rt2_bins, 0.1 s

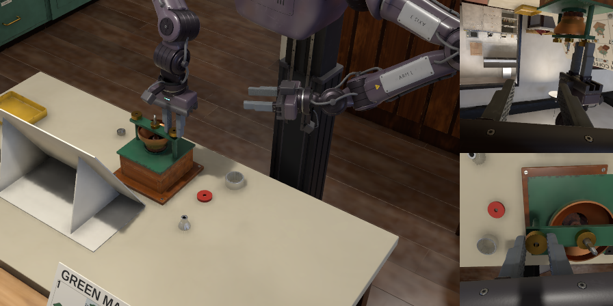R 461 -16 178, 0 0 -100, 17 -99 0, 25. L 283 81 229, 48 -87 -12, 88 48 0, 53. Base. Camera 1402 938 1200, -60 -49 -63, -65 76 3

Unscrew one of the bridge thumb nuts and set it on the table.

0 128 128 128 129 127 172 218 128 128 128 128 128 128 133 128 128 128
